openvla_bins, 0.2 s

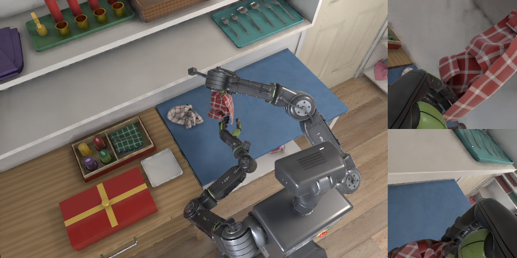R 122 -154 1272, 7 49 87, 47 -79 40, 0, tips 14 37 125, 22 50 126, 4 50 126, -13 47 122, -27 49 110. L 171 -40 1421, 27 -79 55, 96 20 -18, 27, tips 15 -26 124, 21 -68 125, 4 -67 125, -13 -68 122, -28 -70 110. Base. Camera 2206, -4 -54 -84

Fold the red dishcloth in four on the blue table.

128 128 128 128 128 128 0 128 128 128 128 128 128 128 128 128 128 128 128 128 128 128 128 128 128 128 128 128 52 128 128 128 128 128 128 128 128 128 128 128 128 128 128 128 128 128 128
